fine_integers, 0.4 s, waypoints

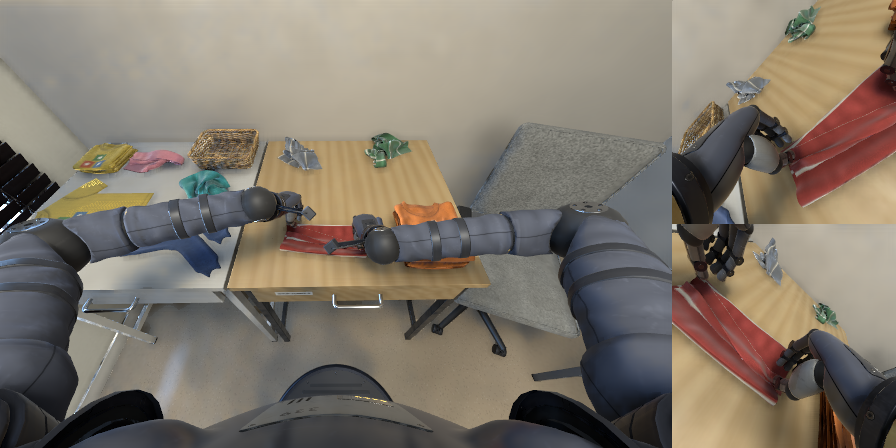R 505 -65 843, 16 1 -99, 98 10 16, 15, tips 15 32 124, 21 62 125, 4 62 126, -13 62 121, -27 64 110. L 560 121 866, 6 -1 -100, -97 22 -6, 12, tips 15 -34 125, 21 -61 126, 4 -61 125, -13 -61 121, -28 -63 109. Base. Head 0 52. Camera 125 0 1407, 61 0 -79, 0 -100 0
50518,-6479,84323,20354,22429,1747,1483,1502,3170,12406,2090,6153,12534,409,6154,12564,-1271,6183,12141,-2750,6428,10970,55963,12061,86576,-19371,24270,-678,1217,1503,-3352,12452,2105,-6056,12558,374,-6081,12522,-1288,-6114,12117,-2767,-6316,10885,0,0,0,9,9086

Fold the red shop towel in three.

50934,-6464,85708,20343,23172,1404,1514,1498,3182,12406,2092,6146,12535,412,6147,12566,-1213,6180,12104,-2753,6433,10968,56746,11085,86295,-19585,24503,-688,1257,1514,-3316,12461,2096,-6069,12491,375,-6101,12530,-1289,-6095,12110,-2755,-6364,10885,7,0,-1,-9,9080
